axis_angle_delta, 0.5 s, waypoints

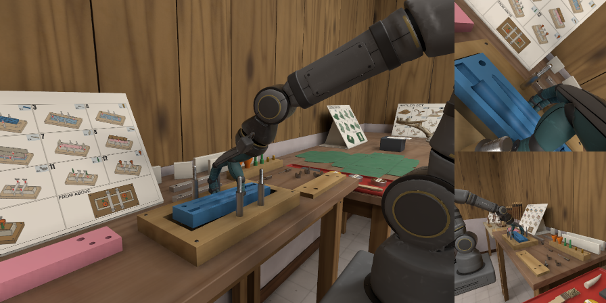R 386 87 46, -2 1 -100, 100 1 -2, 52, tips 12 7 104, 20 72 106, 6 72 106. Base. Camera 31 473 238, 67 -72 -18, -74 -68 -1

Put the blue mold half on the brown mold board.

position: 0.0 0.0 0.4; gripper: 3.7; thumb: 0.2 1.5 -0.1; index: -0.1 -0.7 0.0; middle: 0.0 -0.7 -0.1
base: 0.0 0.0 0.0
